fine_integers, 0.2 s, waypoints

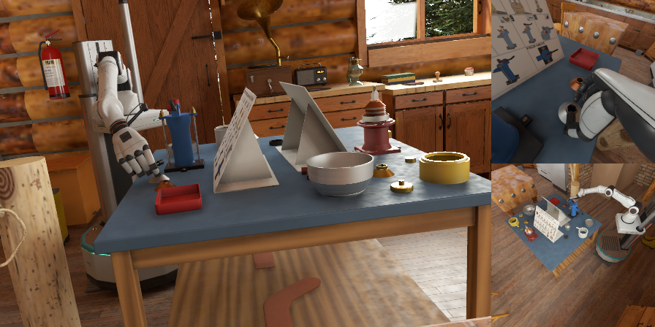R 853 -327 749, 17 37 -91, 91 -42 0, 16, tips 24 40 155, 24 93 157, 9 61 105, -14 57 94, -31 56 84. Base. Camera 2099 -1050 1097, -72 65 -23, 68 72 -11
85260,-32727,74858,-24243,-15416,-5089,1638,2360,3971,15521,2412,9344,15683,900,6135,10547,-1400,5718,9359,-3059,5577,8434,0,0,0

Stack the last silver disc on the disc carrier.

85249,-32712,74834,-24247,-15409,-5083,885,2460,4571,15521,2512,8844,15683,896,6143,10522,-1414,5799,9303,-3044,5593,8416,-4,-12,2
